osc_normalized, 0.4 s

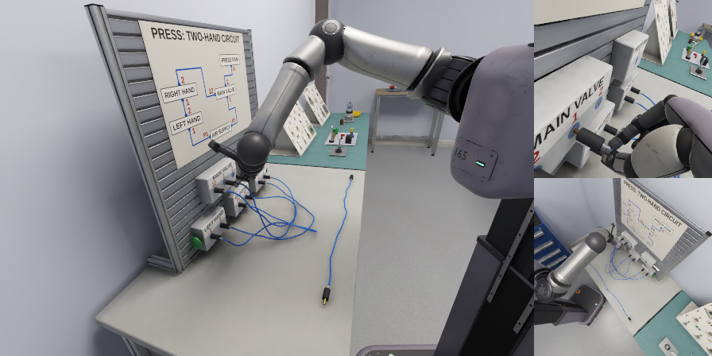R 561 -226 173, 52 -19 -84, -34 -94 0, 0, tips 13 31 104, 14 46 105, 5 37 62, -8 34 55. Base. Camera 437 380 479, 6 -90 -44, -100 -3 -8

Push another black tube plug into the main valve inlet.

[0.083, -0.022, 0.002, 0.000, 0.000, 0.000, 1.00, 0.011, 0.068, -0.026, 0.017, -0.069, -0.032, 0.001, 0.001, -0.031, 0.000, 0.002, -0.020, 0.000, 0.000, 0.000]
